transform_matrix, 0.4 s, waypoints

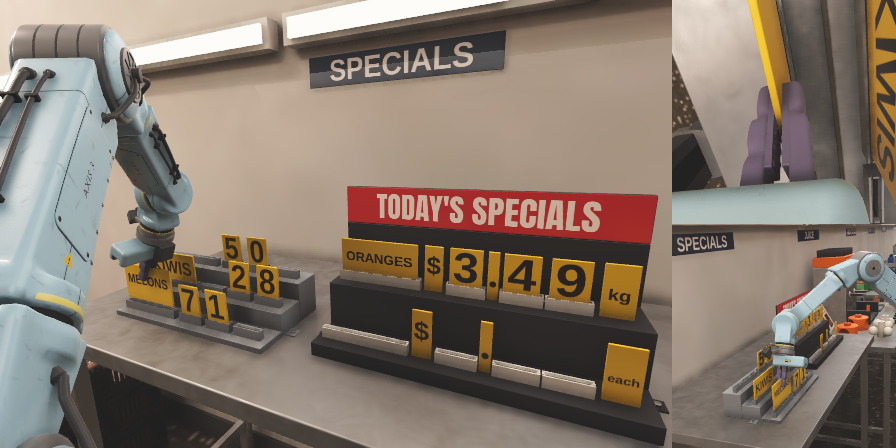R 514 456 98, 0 44 -90, 100 -1 -1, 3. Base. Camera 30 -233 357, 87 44 -22, 44 -90 -3
matrix: 0.010 1.000 -0.004 0.514 0.900 -0.008 0.436 0.456 0.436 -0.008 -0.900 0.098; gripper: 0.003
base: 0.000 0.000 0.000

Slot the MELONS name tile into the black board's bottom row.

matrix: 0.010 1.000 -0.003 0.515 0.906 -0.008 0.423 0.440 0.423 -0.007 -0.906 0.177; gripper: 0.000
